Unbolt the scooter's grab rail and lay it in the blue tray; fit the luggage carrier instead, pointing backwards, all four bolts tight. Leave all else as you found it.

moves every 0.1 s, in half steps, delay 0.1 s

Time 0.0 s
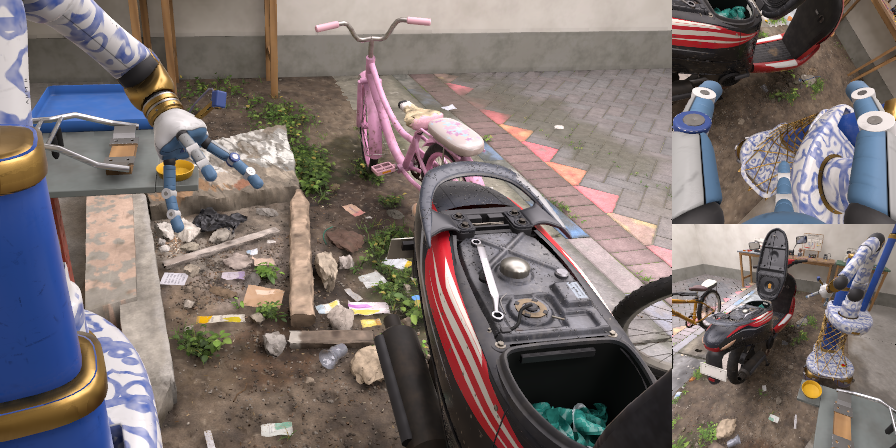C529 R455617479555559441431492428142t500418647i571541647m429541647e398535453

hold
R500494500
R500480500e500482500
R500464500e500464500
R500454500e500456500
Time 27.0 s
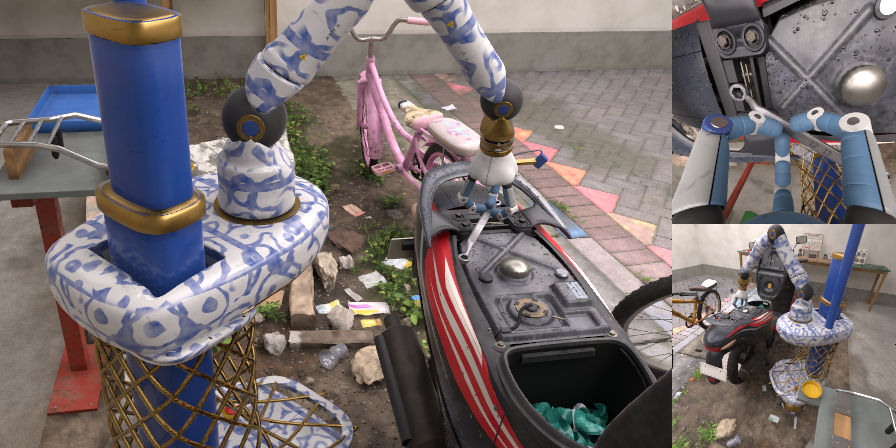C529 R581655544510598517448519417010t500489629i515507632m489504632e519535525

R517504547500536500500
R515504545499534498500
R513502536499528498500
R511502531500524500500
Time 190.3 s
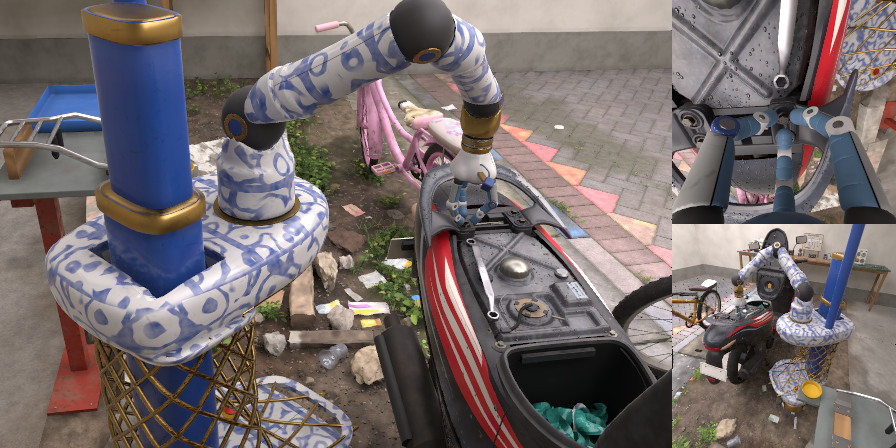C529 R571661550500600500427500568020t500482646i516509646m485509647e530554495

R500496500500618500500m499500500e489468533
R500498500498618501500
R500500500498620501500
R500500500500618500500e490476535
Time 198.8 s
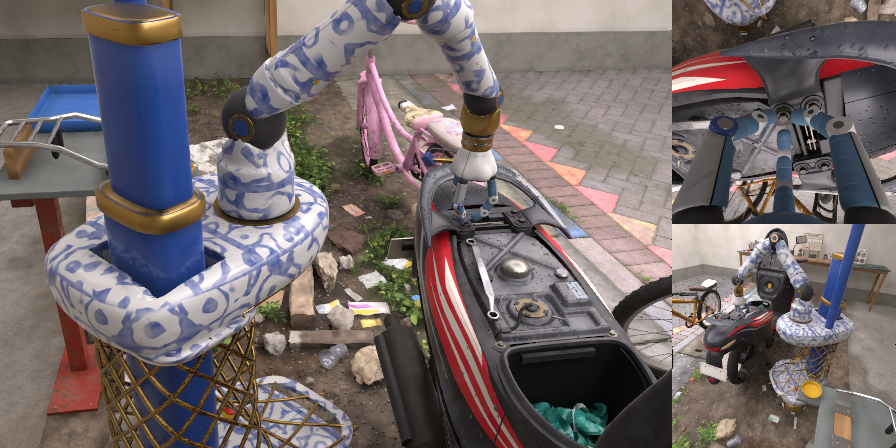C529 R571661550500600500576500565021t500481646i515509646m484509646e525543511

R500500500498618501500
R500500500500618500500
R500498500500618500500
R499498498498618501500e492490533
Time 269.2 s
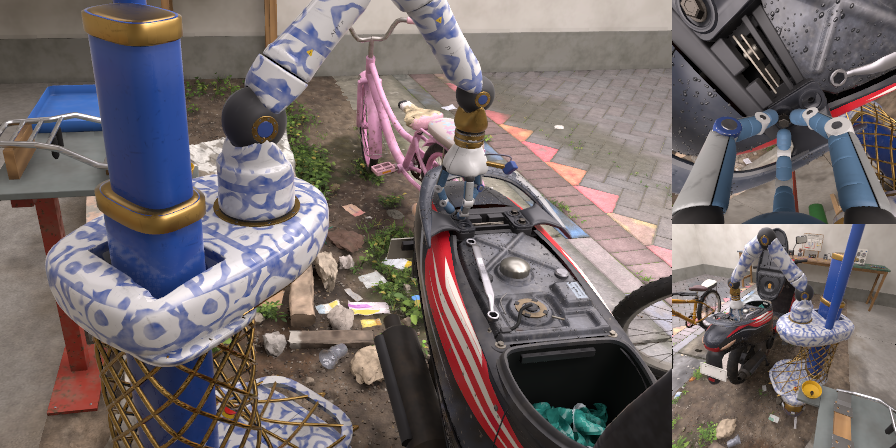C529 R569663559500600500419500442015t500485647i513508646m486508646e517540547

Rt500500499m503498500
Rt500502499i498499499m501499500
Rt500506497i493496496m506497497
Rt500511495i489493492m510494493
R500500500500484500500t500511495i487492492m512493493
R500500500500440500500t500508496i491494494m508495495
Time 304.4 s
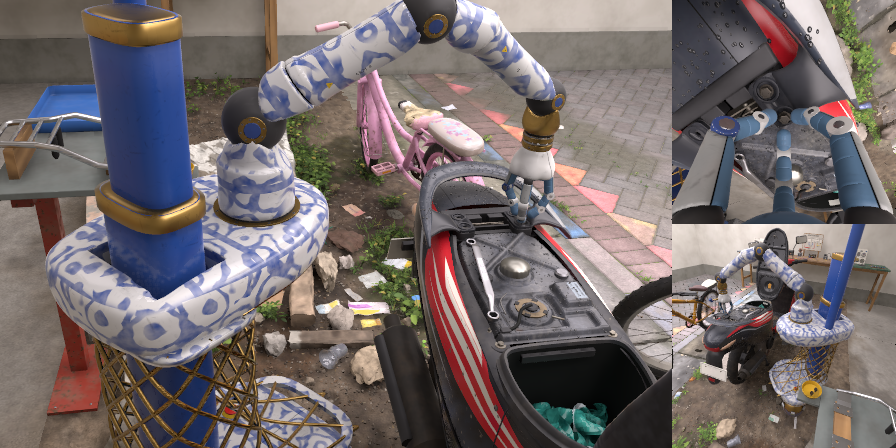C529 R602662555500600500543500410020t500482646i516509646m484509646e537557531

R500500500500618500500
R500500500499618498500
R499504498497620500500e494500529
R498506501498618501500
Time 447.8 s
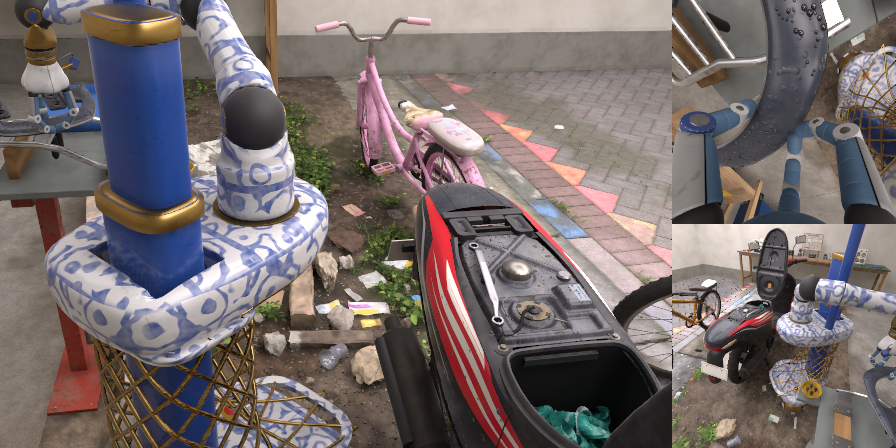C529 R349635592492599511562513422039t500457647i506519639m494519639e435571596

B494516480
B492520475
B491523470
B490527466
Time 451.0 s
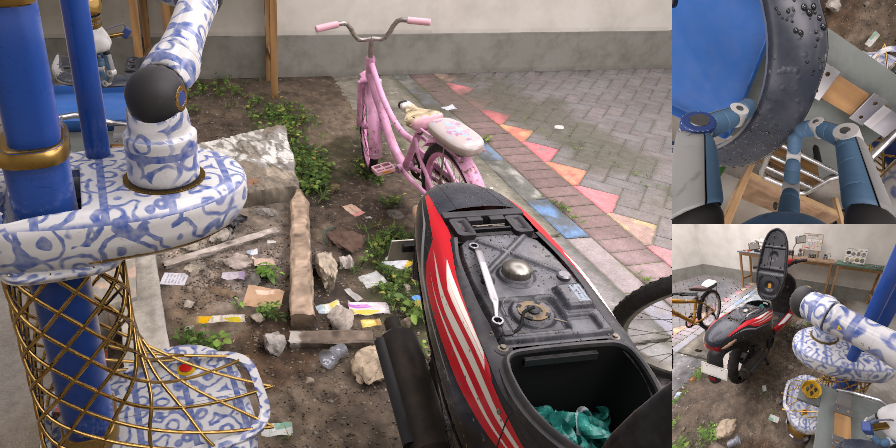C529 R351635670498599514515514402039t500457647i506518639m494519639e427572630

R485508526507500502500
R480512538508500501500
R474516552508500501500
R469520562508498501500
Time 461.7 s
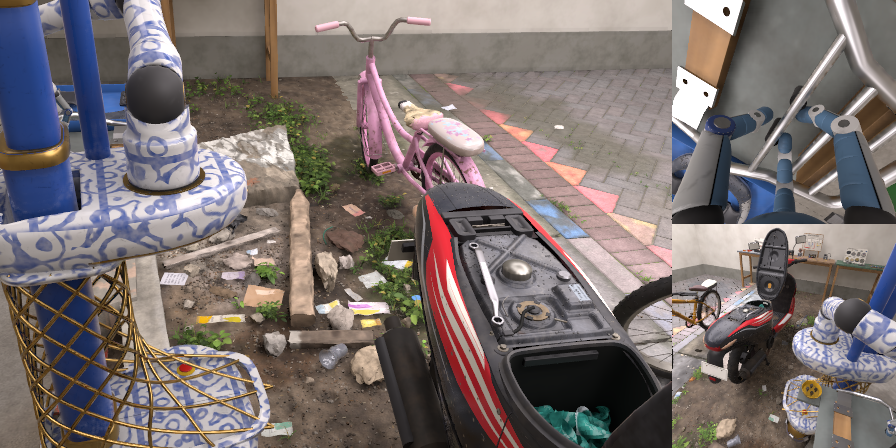C529 R330657639521598504404521483028t500479647i519511647m481513647e394573627

Rt500506500i495497500m504496500
Rt500506500i495497500m504496500
Rt500506500i495497500m505496500
Rt500506500i495497500m505496500
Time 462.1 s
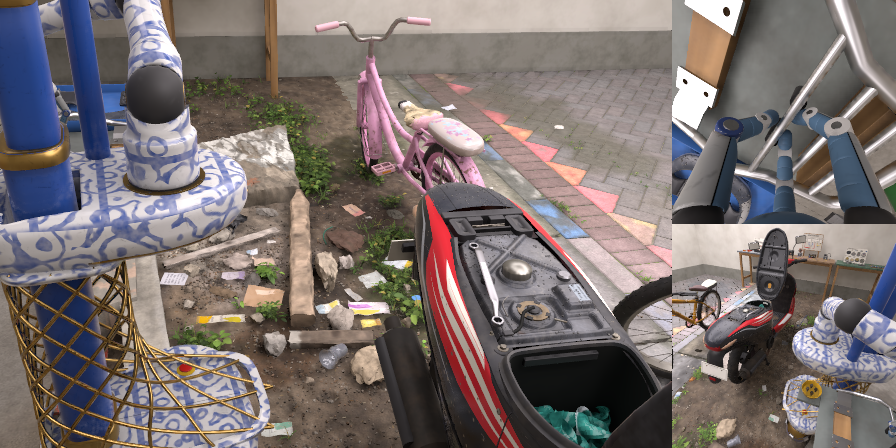C529 R330657639521598504404521483015t500486647i513508647m486510647e394573627

Rt500506499i495497499m505495499
Rt500501499i494497499m505495499
Ri494496499m505496499
Rm505496499
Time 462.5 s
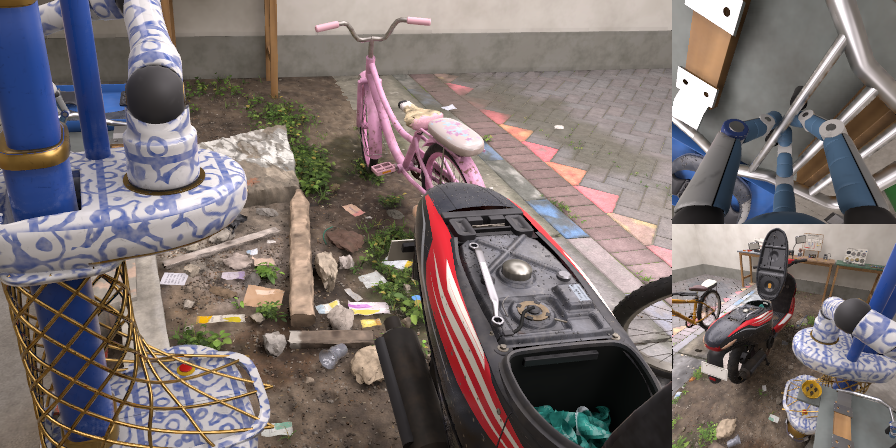C529 R330657639521598504404521483007t500488647i509506647m491507647e394573627

Ri495496499m505496499
Ri498497499m502498499
Rt500511494i486491490m513491491
Rt500520489i475485480m524485481
Rt500526483i469481471m530481472
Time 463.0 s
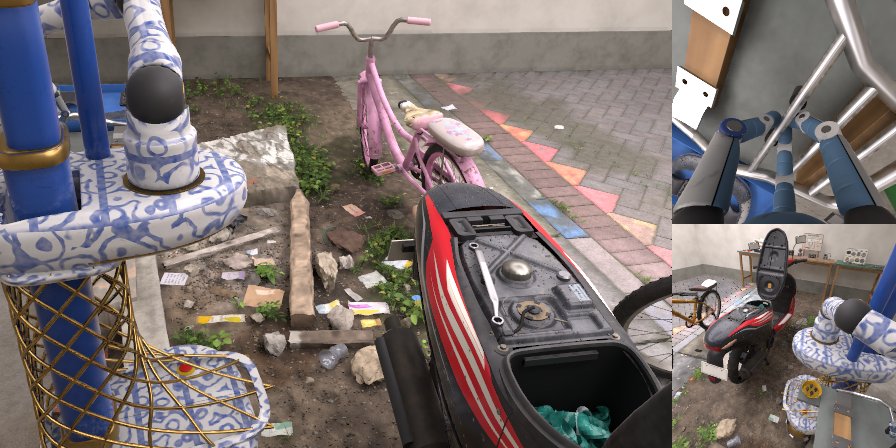C529 R330657639521598504404521483002t500489646i506505647m494505646e394574627

hold
Ri471482473
Rt500523485m528483475
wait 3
R500492497
R500490497
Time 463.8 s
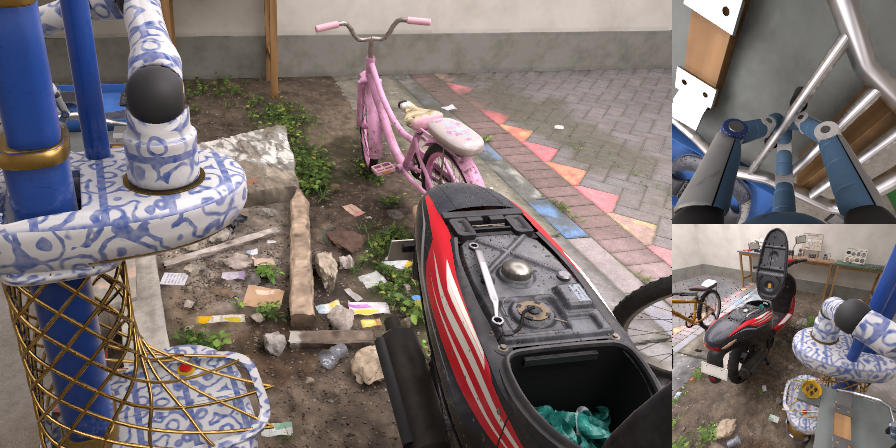C529 R330658639521598504404521483000t500491645i505504645m495504645e394574627

hold
hold
hold
R500494500502500490500
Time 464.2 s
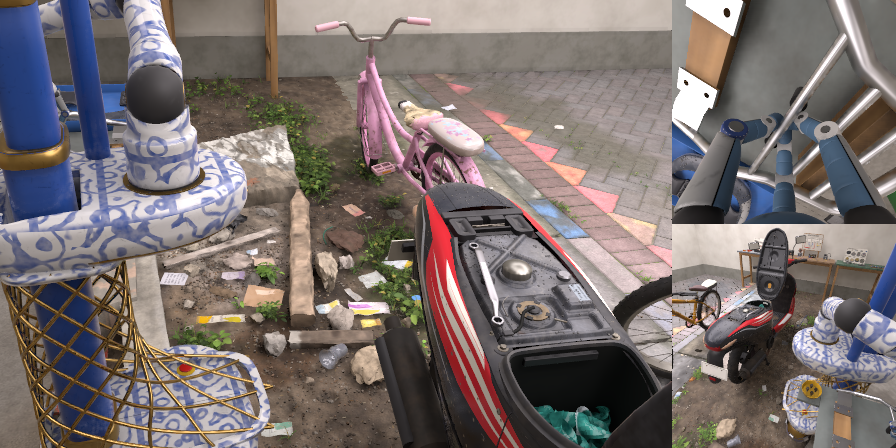C529 R330657639521598504404521483000t500491645i505504645m495504645e394573627

R500494500504500480500
R497494497505500475500
R499492498506500474500
R499490498506500474500
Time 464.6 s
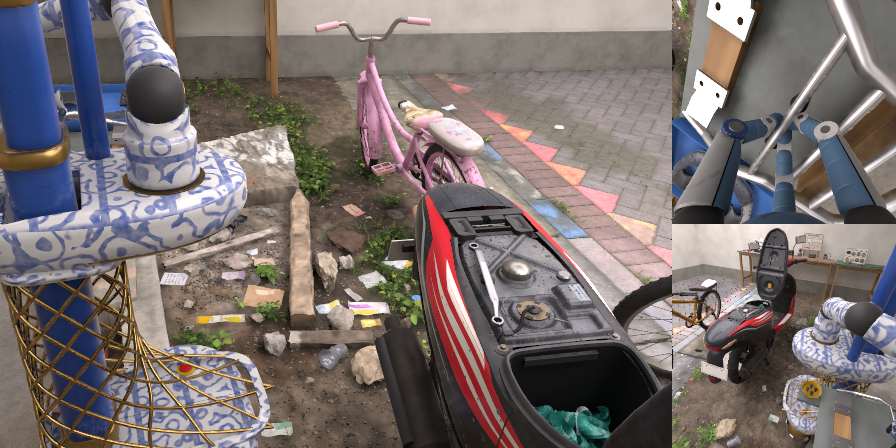C529 R330656639537593507409537484000t500491645i505503645m495503645e384575624

R499488498505500472500
R499484498503500476500
R500478497504500480500
R500466497503500485500e471488475
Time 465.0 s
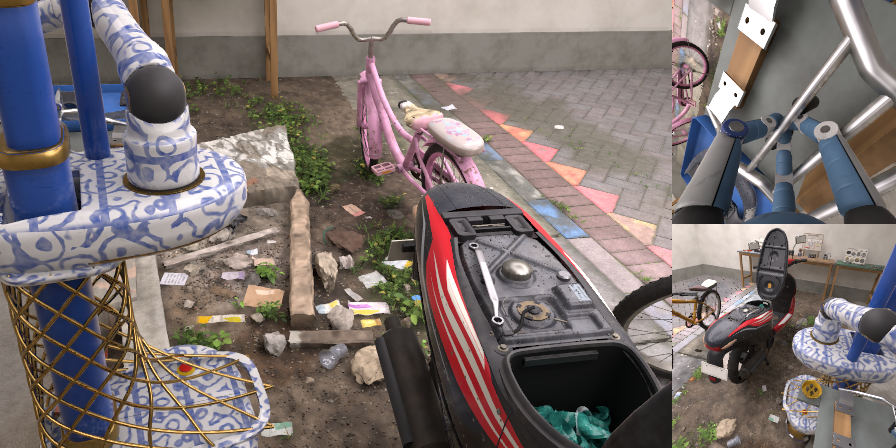C529 R330654639552585509416553485000t500492645i505503645m495503645e374578620

R499456498504500489500e475476474
R497446500502500493500e489472478
R500442500
R500436500
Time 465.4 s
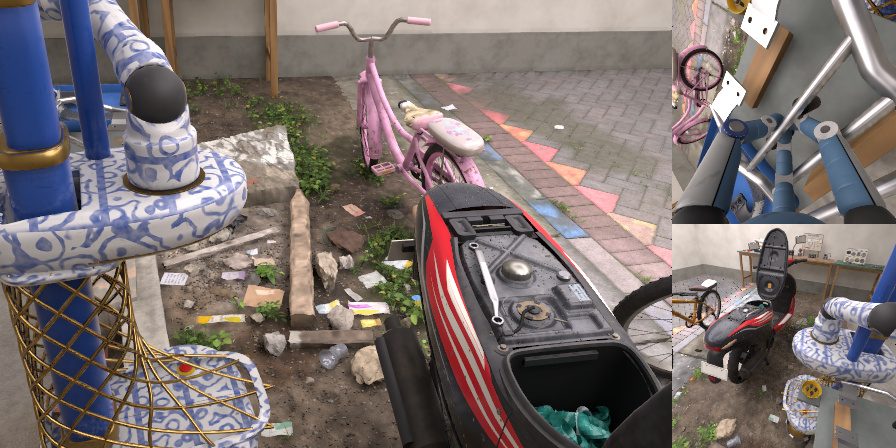C529 R330642639556582510419557486000t500492645i505503645m495503645e372572615

R504436502
R520454517502506499500e512472492
R539474533500512500500e517470496
R552484542500516500500e523468496
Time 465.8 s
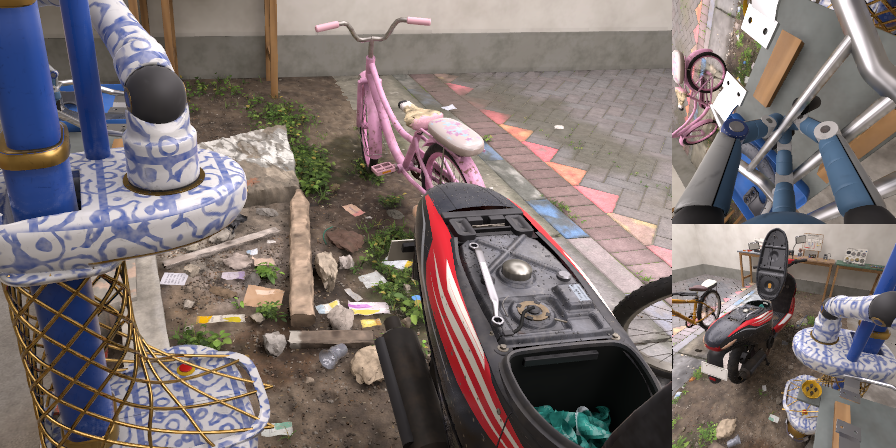C529 R335635643556582507418557489000t500492645i505503645m495503645e375566614

R561484545500518500500e528474502
R568484547502520499500
R574486549500520500500
R582484548499522498500
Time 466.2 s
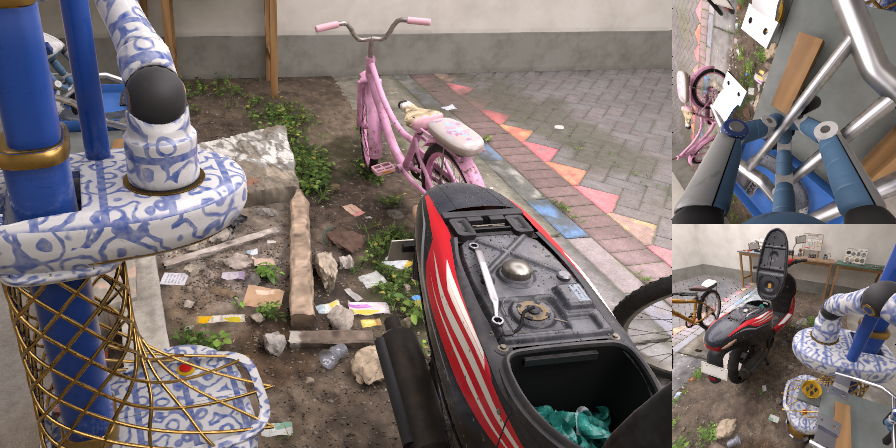C529 R349633653556583499417556501000t500492645i505503645m495503645e384561616

R589482547500524497500
R595484545502524499500
R603484543500526500500
R611484539500526500500
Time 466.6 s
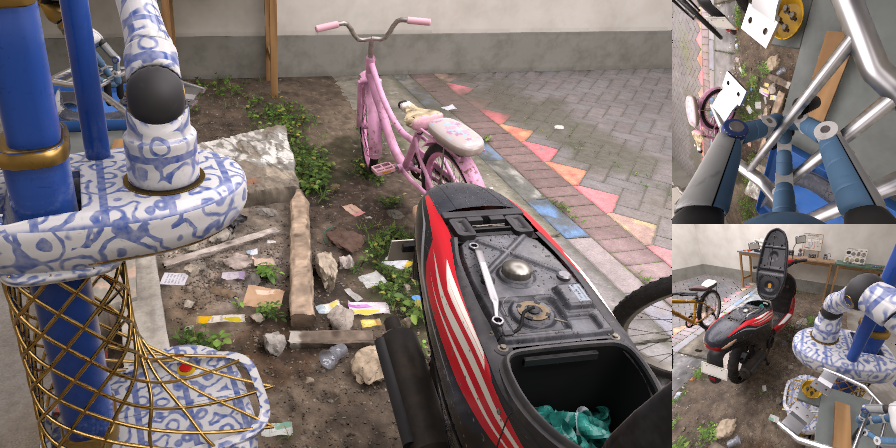C529 R370630662555583489419556517000t500492645i505503645m495503645e396558619

R615484535500528500500
R623482529502530499500
R626484523500530497500e574488502
R629484515499530498500
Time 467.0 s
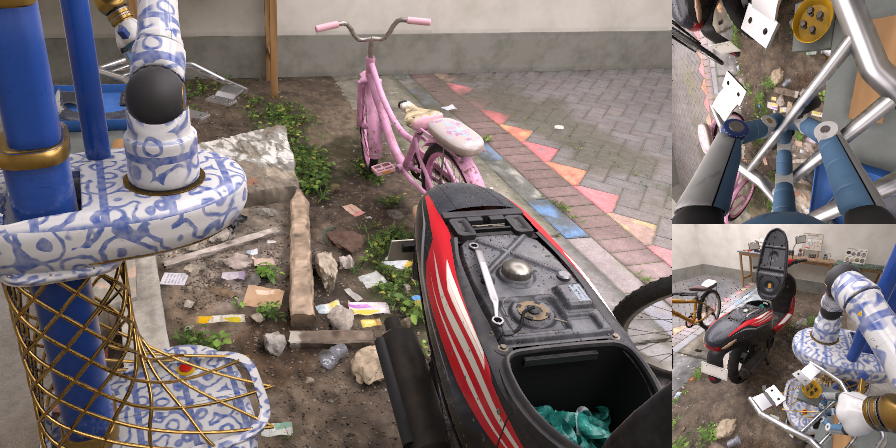C529 R396628669550583477424555535000t500492645i505503645m495503645e412554620

R637486508500530500500
R639484499500530500500
R638484491500532500500
R640486482499532498500
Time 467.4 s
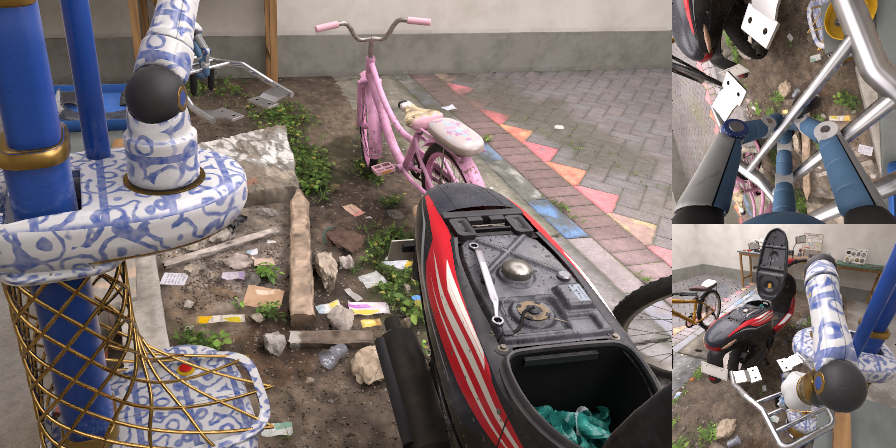C529 R427626668543584466434554552000t500492645i505503645m495503645e428551617

R641486473500532497500
R641486465502532499500
R639486456500532500500
R636488446500532500500
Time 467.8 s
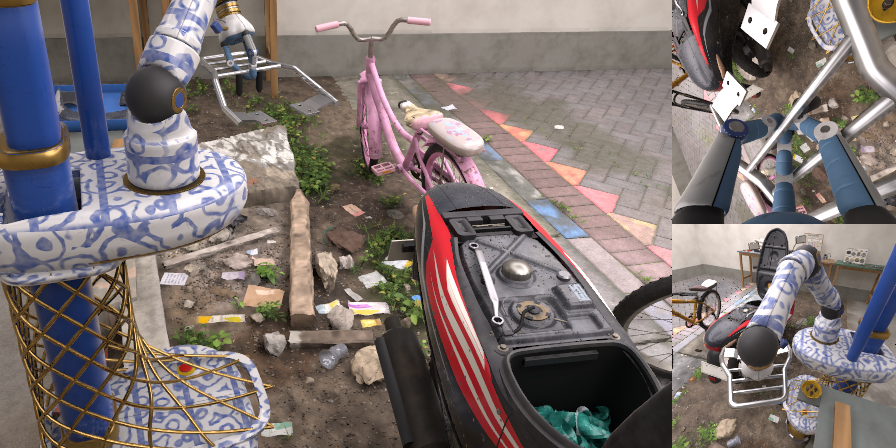C529 R457624661533584457448554567000t500492645i505503645m495503645e442547610

R632488439500532497500
R626488428499530498500
R620490422500530500500
R615490416500532500500e552494453
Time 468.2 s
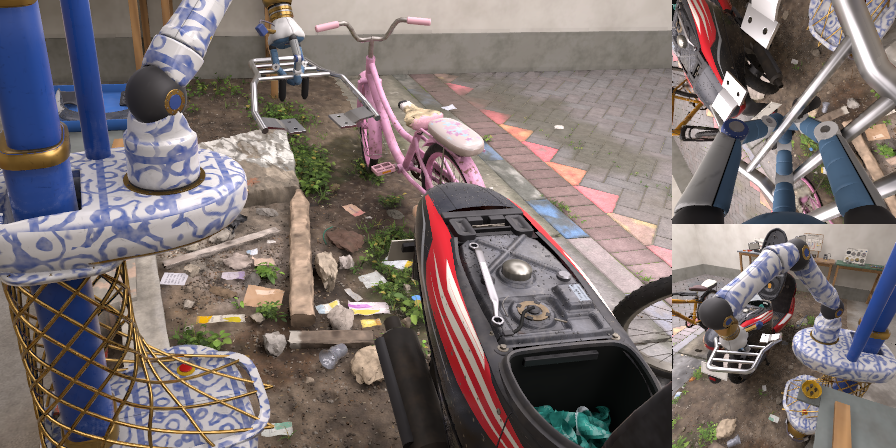C529 R485623645521585452465553577000t500492645i505503645m495503645e454545600

R610490410499532498500
R600492405499530498500
R594492400500528497500
R587490398500528497500
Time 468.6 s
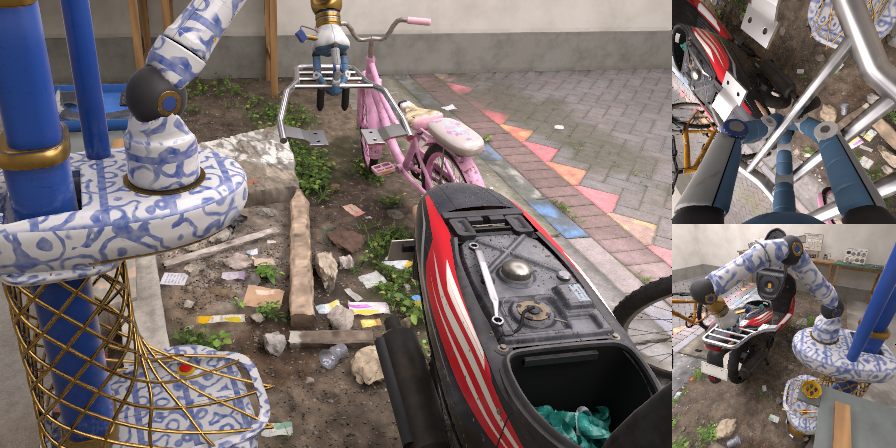C529 R510622621509585448487552584000t500492645i505503645m495503645e463543590

R580492394500528500500
R571494393500528500500
R563494395499526498500
R556494396499524498500
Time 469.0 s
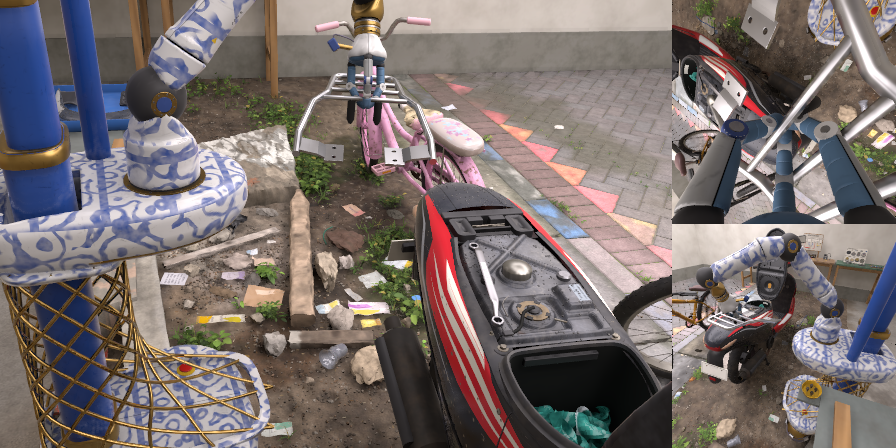C529 R523622601499586448503552586000t500492645i505503645m495503645e469542579

R547494398500524500500
R540494402500522500500
R537494405497520500500
R529496411497520500500
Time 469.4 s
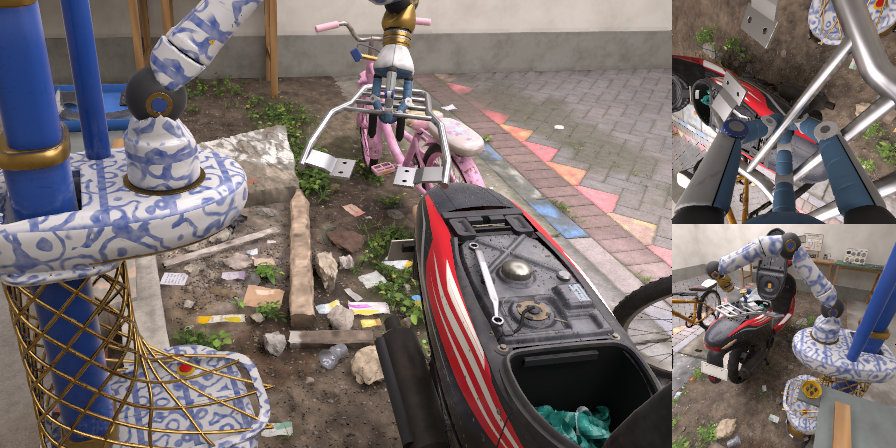C529 R532622579490586450517551584000t500492645i505503645m495503645e473542571

R523498417499518498500
R518498423500516500500
R515498434500514500500
R507498459497508500500
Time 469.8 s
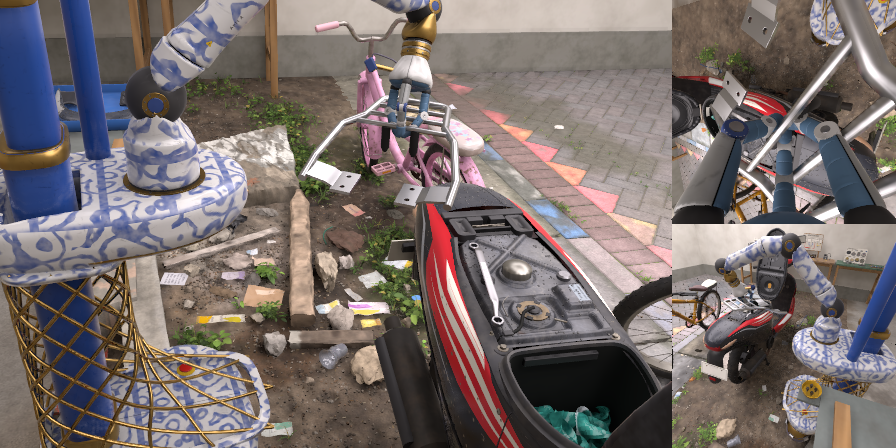C529 R537623562483586452528551582000t500492645i505503645m495503645e476543564

R499496487497502500500
hold
R500494503
B500499501
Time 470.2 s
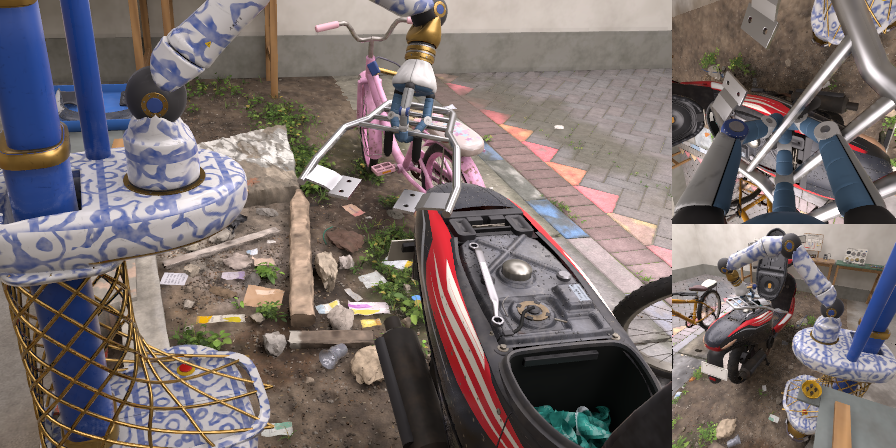C529 R537623560483586452529551581000t500492645i505503645m495503645e476543563

R498494501498500501500 B502494507
B505484518
B510472531
R502496499 B514462543
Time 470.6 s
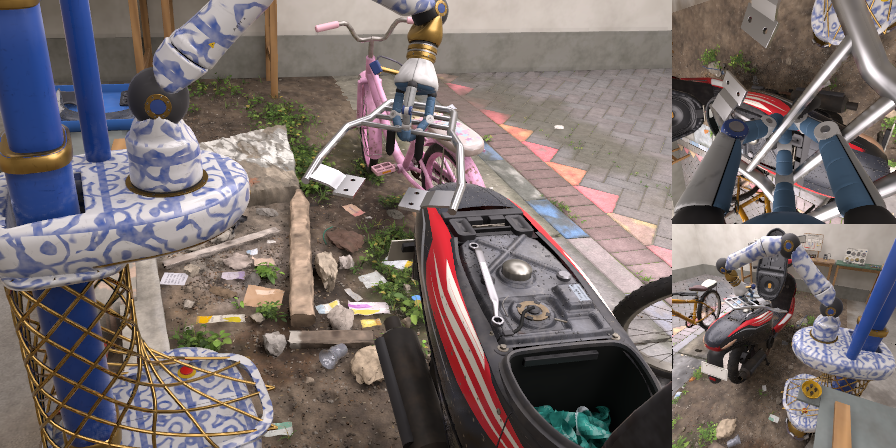C529 R541623562486586450523551583000t500492645i505503645m495503645e479543562

B517454553
B520447561
B522442566
B523440569
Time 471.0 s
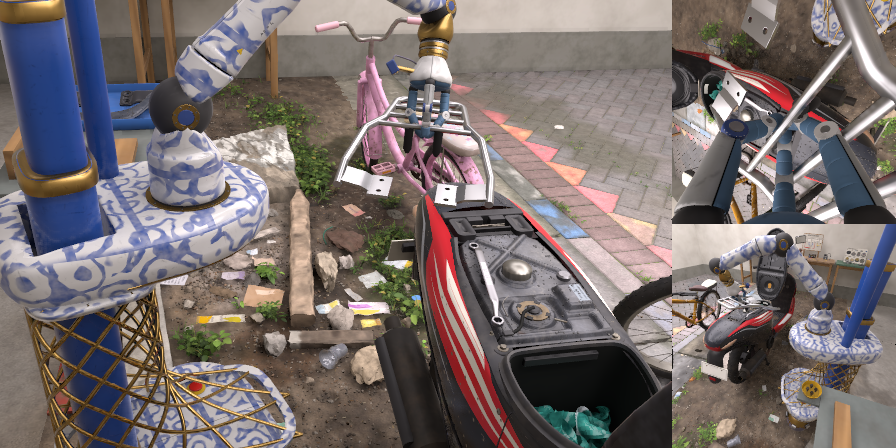C529 R551623568494586449509551585000t500492645i505503645m495503645e491543557

B523440570
B522443567
B520448560
B517454552
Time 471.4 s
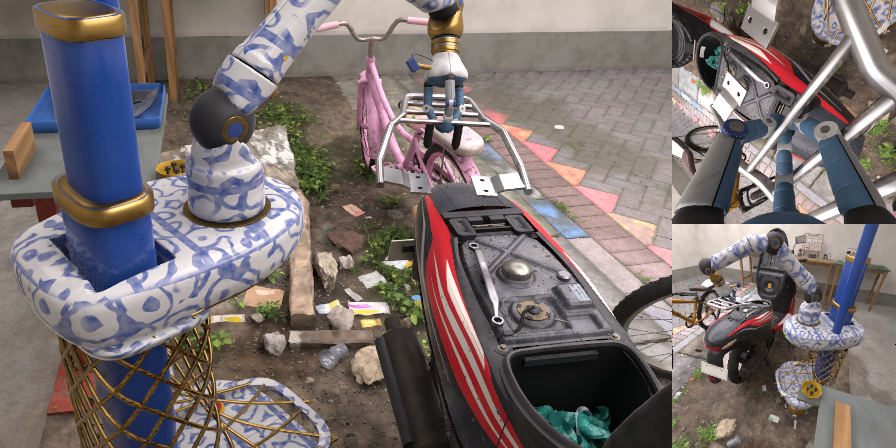C529 R562623577505586449492551585000t500492645i505503645m495503645e505543555

B513463542
B509474530
B505484518
hold
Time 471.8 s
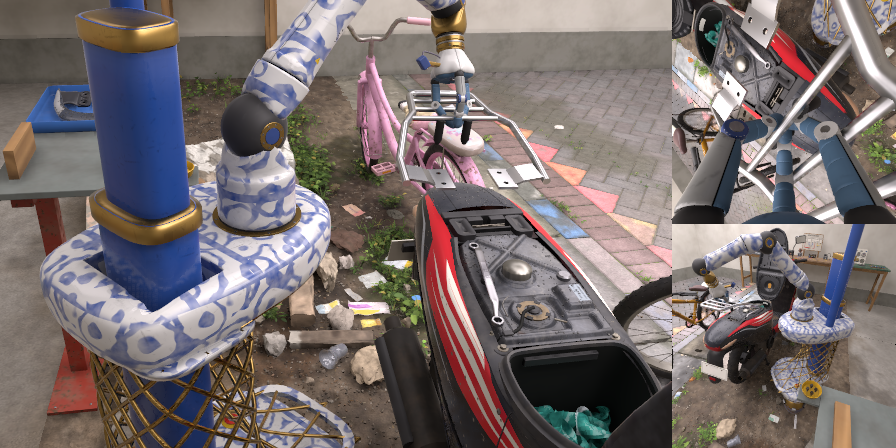C529 R567623582510586450484551584000t500492645i505503645m495503645e512543554

hold
hold
hold
hold
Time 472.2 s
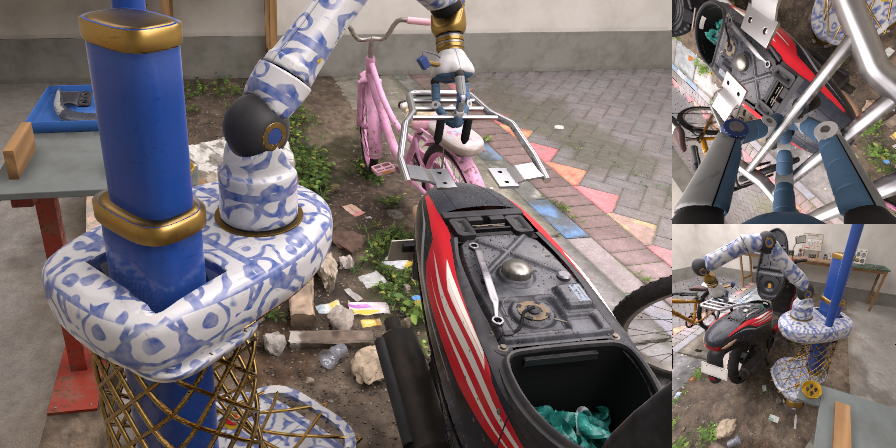C529 R567623582510586450484551584000t500492645i505503645m495503645e512543554

hold
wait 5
R497498500
hold
hold
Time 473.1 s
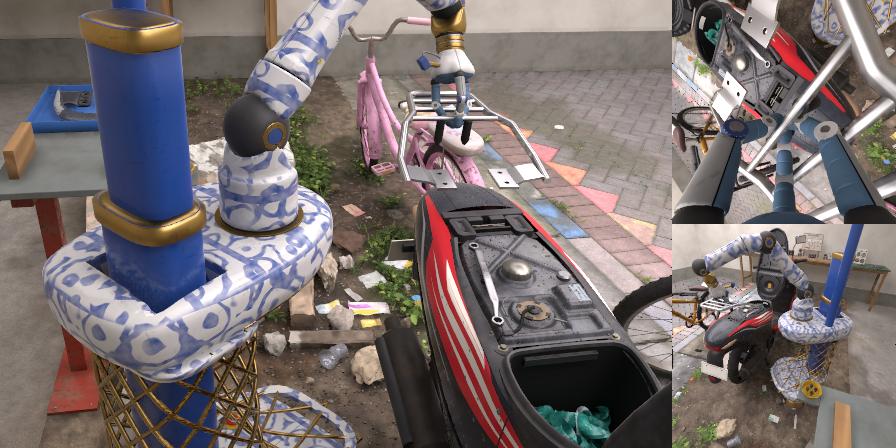C529 R566623582510586450484551584000t500492645i505503645m495503645e512543554

hold
R504500505
R509506508
R516514510500498500500
R523520514
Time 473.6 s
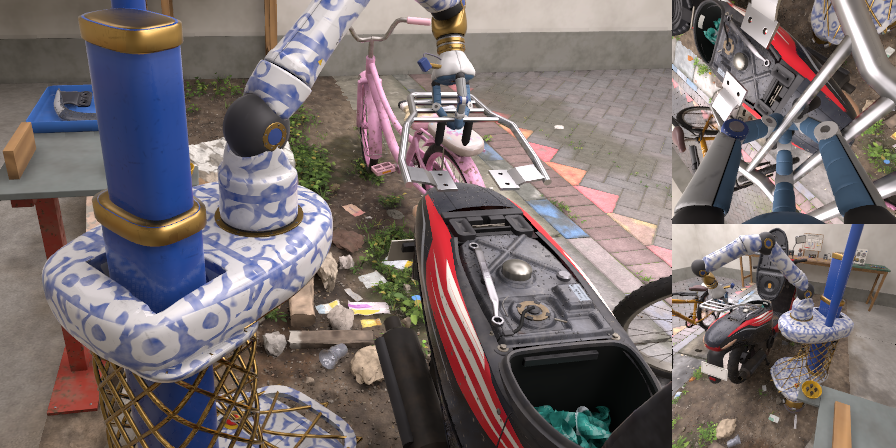C529 R568625583510586450484551584000t500492645i505503645m495503645e514545556

R529526518502498499500
R531530521502498499500
R533530519502498499500
R533530519503498500500
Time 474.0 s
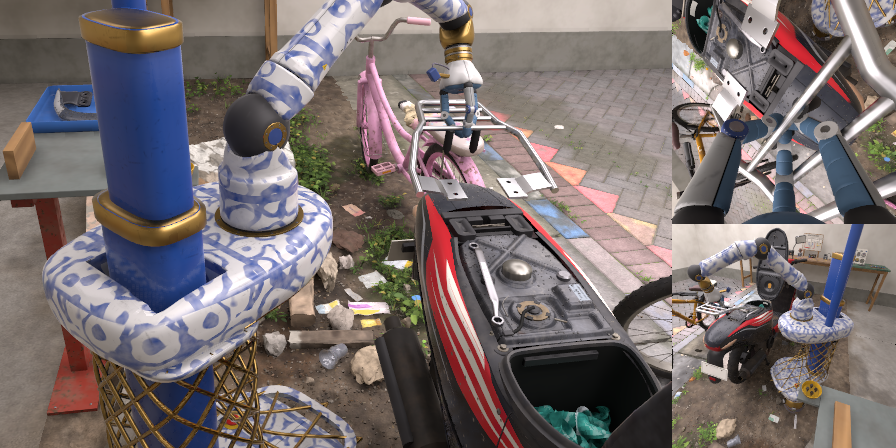C529 R575633588511587451482550585000t500492645i505503645m495503645e519553560

R530528516
R526524515502498499500
R519516513
R511508509
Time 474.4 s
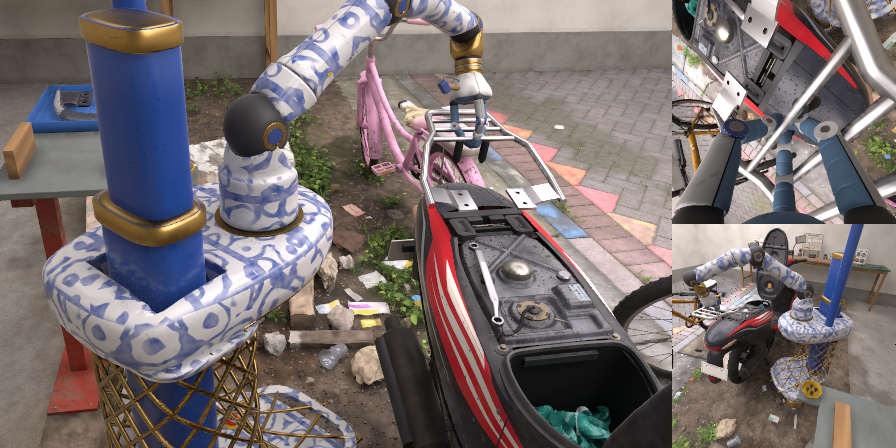C529 R581639591511587453482549585000t500492645i505503645m495503645e523561563

hold
R501494502
R500494500
R499494498500498500500
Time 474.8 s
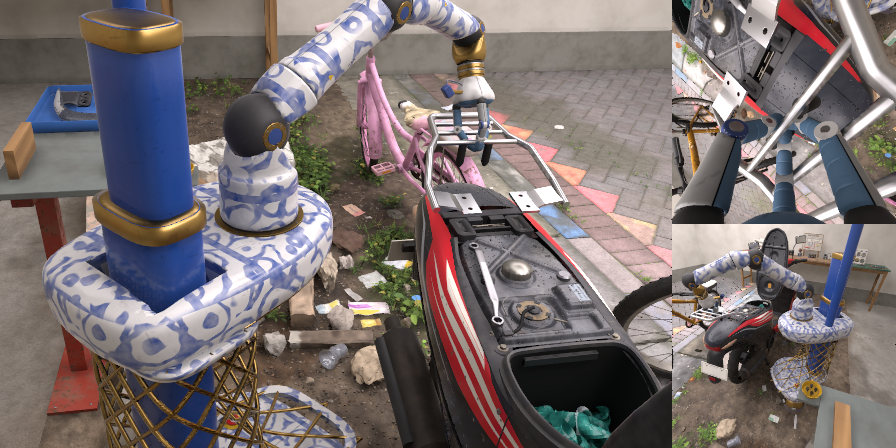C529 R582640592511587453482549585000t500492645i505503645m495503645e523562563

R497494500
hold
hold
hold
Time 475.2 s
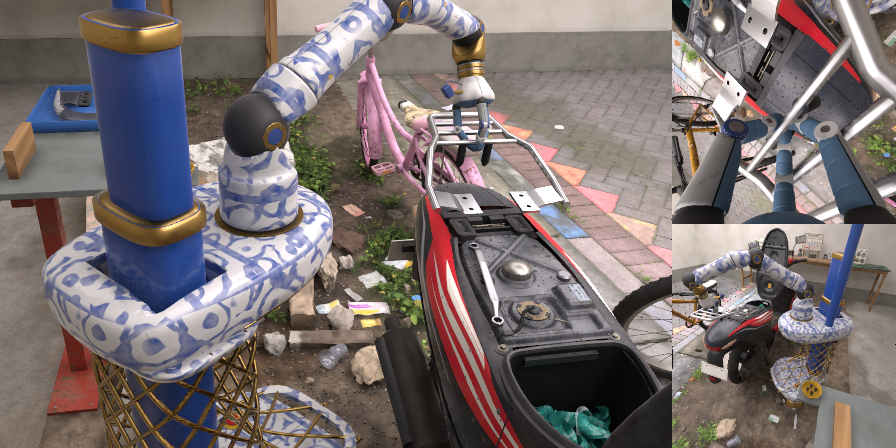C529 R582640592512588453481548585000t500492645i505503645m495503645e523561563

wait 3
R499500498
R497508497
R495518494
R493526495
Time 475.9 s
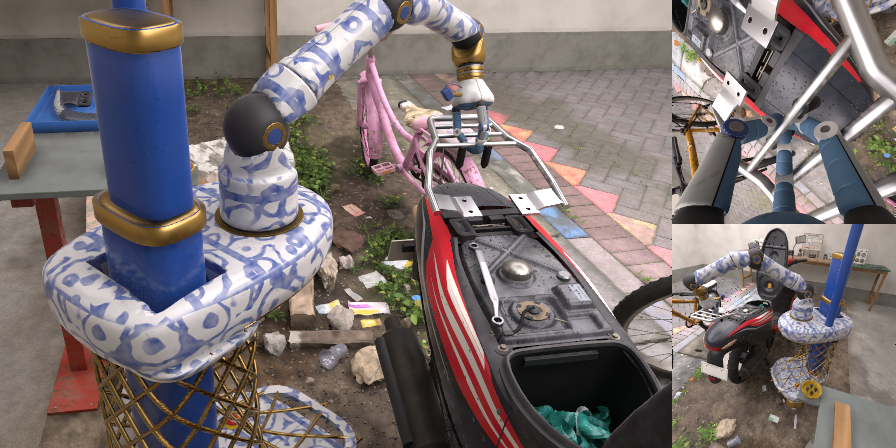C529 R582643591512588453481548585000t500492645i505503645m495503645e524561563

R495526497
R496524498
R496516498
R497508500
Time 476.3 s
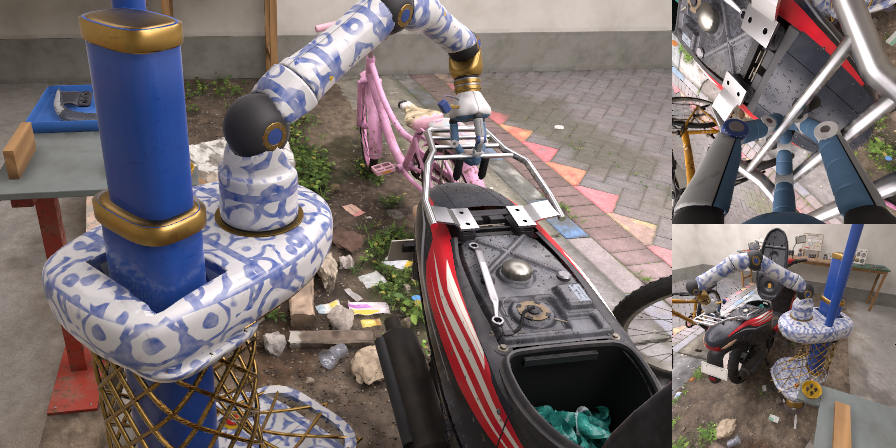C529 R581649591512588453481548585000t500492645i505503645m495503645e524563564

R498506501502500499500
R498508501503500500500
R498506501507500502500
R498504501513500502500
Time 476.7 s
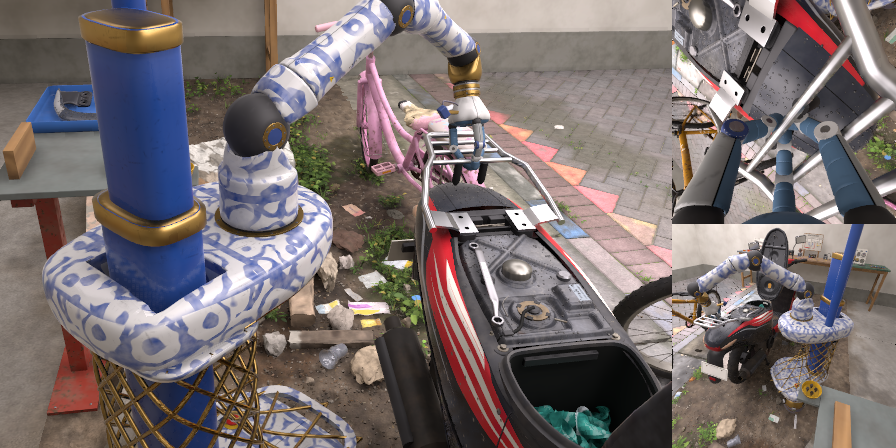C529 R581652591511589456480546587000t500492645i505503645m495503645e525563563

R498502501517500504500
R498504501520500504500
R500504503520500504500
R500502500517500504500
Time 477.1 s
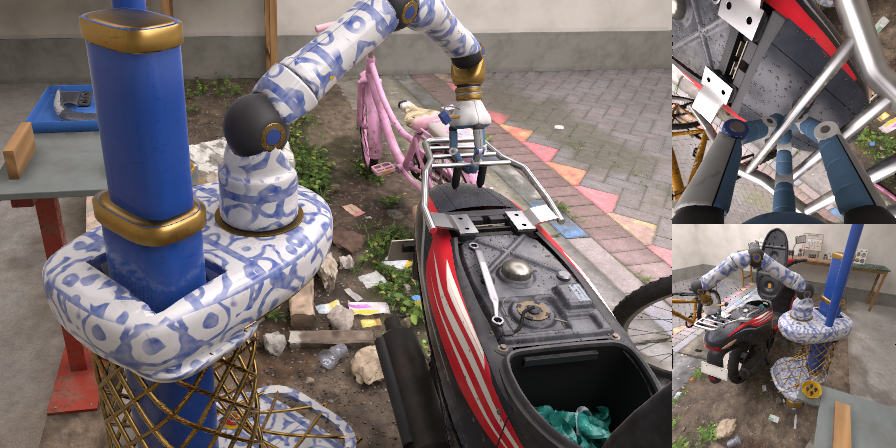C529 R581654592509594468479533592000t500492645i505503645m495503645e526559558

R500500500511500504500m528484475
R498498501508500503500
R500496500507500502500
hold
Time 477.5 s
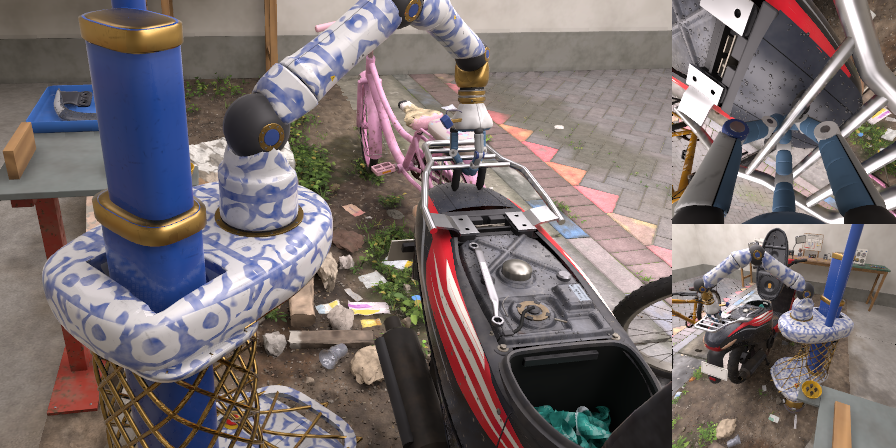C529 R581655592507596475479526594000t500493645i505503645m495503645e527558555

hold
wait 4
R497496503
R495496504
R495494504
